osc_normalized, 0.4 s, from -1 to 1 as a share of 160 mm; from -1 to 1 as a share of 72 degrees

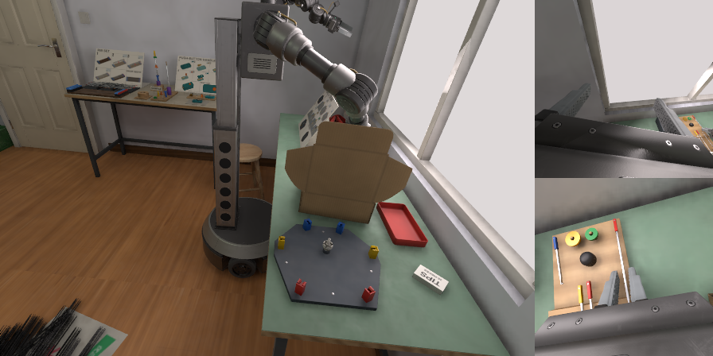R 568 -266 792, 57 -2 -82, -5 -100 -1, 18. L 507 349 1338, 93 -17 -34, -25 -95 -21, 110. Base. Camera 67 -1347 1395, 3 85 -52, 100 1 7

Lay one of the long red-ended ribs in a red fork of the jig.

[-0.001, 0.001, 0.004, 0.004, -0.003, -0.005, 1.00, 0.000, 0.000, 0.000, 0.000, 0.000, 0.000, -1.00, 0.000, 0.000, 0.000]
